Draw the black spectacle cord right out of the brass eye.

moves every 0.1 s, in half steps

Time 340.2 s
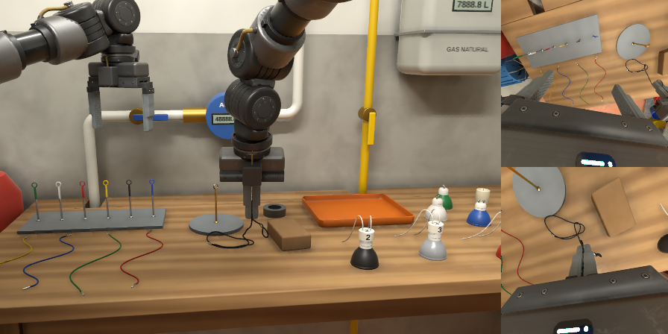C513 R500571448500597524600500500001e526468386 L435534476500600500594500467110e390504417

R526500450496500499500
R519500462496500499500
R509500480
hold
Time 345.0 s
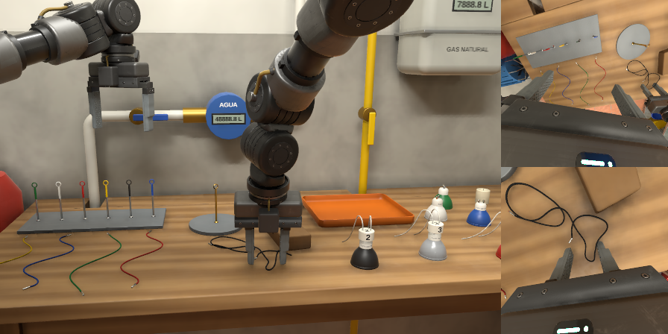C513 R507587435500598521600500500045e529477380 L435534476500600500594500467110e390504417

R500488497
R500468497
R500440497
R500416497e528440495
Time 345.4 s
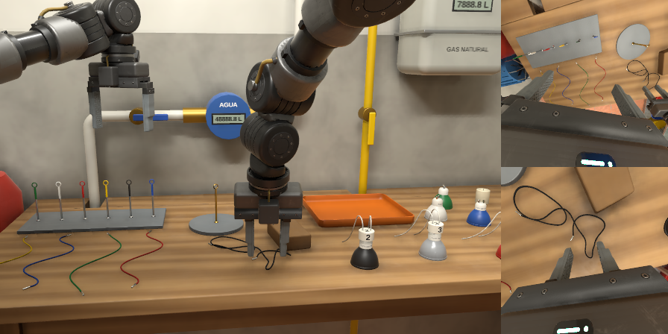C513 R507582435500598521600500500045e531474379 L435535476500600500594500467110e390504417

R501400496e532426493
R499392494e530422492
R499400494
R501418496
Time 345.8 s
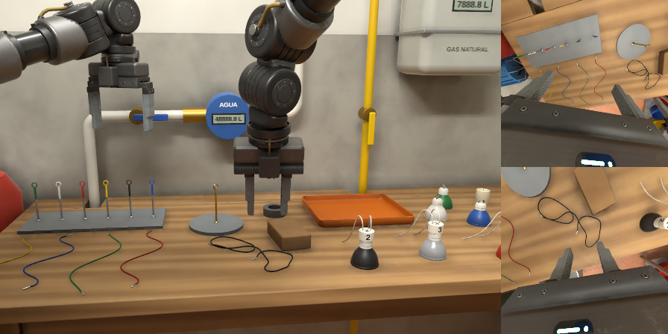C513 R507562434500598521600499500045e537460378 L435535476500600500594500467110e390504417

R500448497
R500476500
R500494500
hold
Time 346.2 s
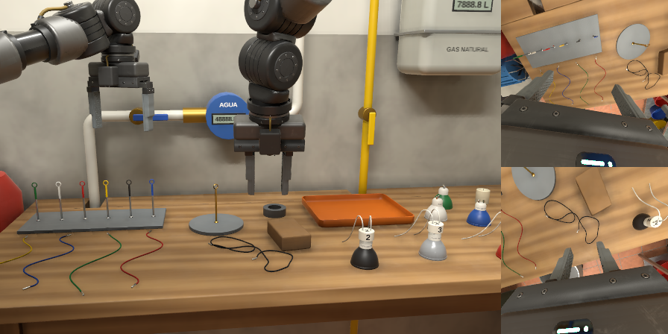C513 R507555434500598521600500500045e538456377 L435534476500600500594500467110e390504417

hold
hold
hold
hold
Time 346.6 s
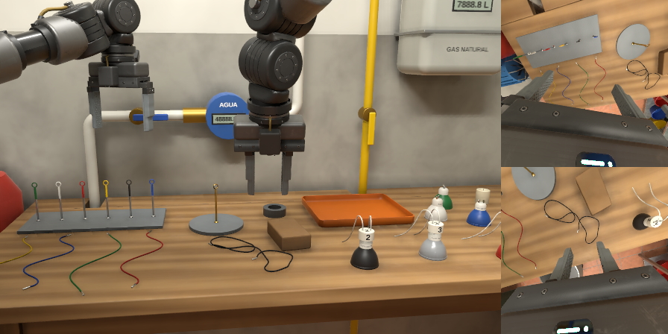C513 R507555434500598521600500500045e538456377 L435534476500600500594500467110e390504417

hold
hold
hold
hold
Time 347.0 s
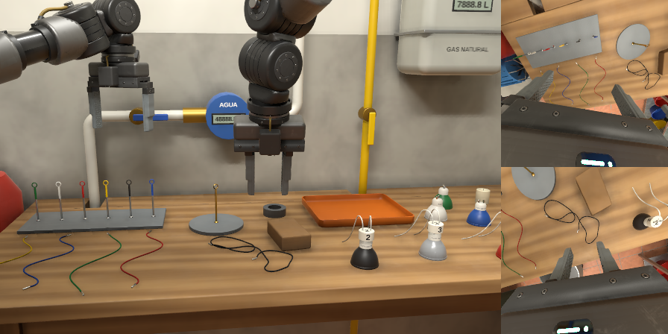C513 R507555434500598521600500500045e538456377 L435534476500600500594500467110e390504417

done
